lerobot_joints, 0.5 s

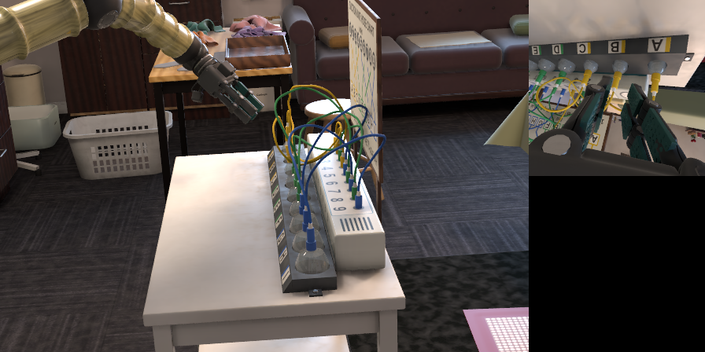R joints 107 -14 49 58 -96 -82 117, 940 165 952, 52 -54 -66, 71 70 -1, 25. Torso joints 622. Base. Camera 303 -1840 1515, 30 90 -33, 94 -33 -6
{"j1.pos": 106.9, "j2.pos": -14.3, "j3.pos": 49.0, "j4.pos": 58.4, "j5.pos": -96.4, "j6.pos": -81.9, "j7.pos": 116.6, "grip.pos": 22, "t1.pos": 621.9, "forward.pos": 0.0, "left.pos": 0.0, "turn_left.pos": 0.0}

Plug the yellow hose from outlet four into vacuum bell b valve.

{"j1.pos": 114.9, "j2.pos": -15.0, "j3.pos": 54.3, "j4.pos": 65.9, "j5.pos": -92.2, "j6.pos": -88.3, "j7.pos": 119.7, "grip.pos": 53, "t1.pos": 622.2, "forward.pos": 0.0, "left.pos": 0.0, "turn_left.pos": 0.0}
